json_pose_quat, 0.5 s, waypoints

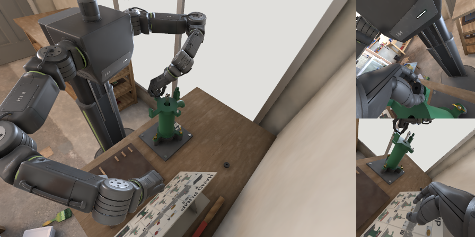R 523 -363 280, 0 0 -100, 26 97 0, 13, tips 13 21 105, 13 58 105, 5 36 62, -9 34 56, -18 32 50. L 327 11 291, -2 -2 -100, 81 59 -3, 22, tips 13 -21 104, 20 -56 105, 5 -56 105, -9 -35 47, -18 -35 42. Base. Camera 642 -498 839, -23 60 -77, 89 44 7
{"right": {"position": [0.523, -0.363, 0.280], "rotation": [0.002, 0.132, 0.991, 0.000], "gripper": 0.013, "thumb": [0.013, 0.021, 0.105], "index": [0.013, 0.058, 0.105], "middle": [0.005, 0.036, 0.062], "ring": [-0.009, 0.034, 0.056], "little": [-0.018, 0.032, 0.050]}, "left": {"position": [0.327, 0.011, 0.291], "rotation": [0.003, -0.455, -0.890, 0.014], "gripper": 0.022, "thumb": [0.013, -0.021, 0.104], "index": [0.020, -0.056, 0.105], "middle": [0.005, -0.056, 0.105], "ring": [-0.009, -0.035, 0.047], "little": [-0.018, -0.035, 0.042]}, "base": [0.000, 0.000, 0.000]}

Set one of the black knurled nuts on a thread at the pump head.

{"right": {"position": [0.523, -0.363, 0.281], "gripper": 0.012, "index": [0.012, 0.057, 0.105], "little": [-0.017, 0.032, 0.050]}, "left": {"position": [0.327, 0.012, 0.291], "rotation": [0.007, -0.627, -0.778, 0.014], "gripper": 0.007, "thumb": [0.014, -0.035, 0.100], "index": [0.019, -0.048, 0.103], "middle": [0.005, -0.049, 0.103]}}
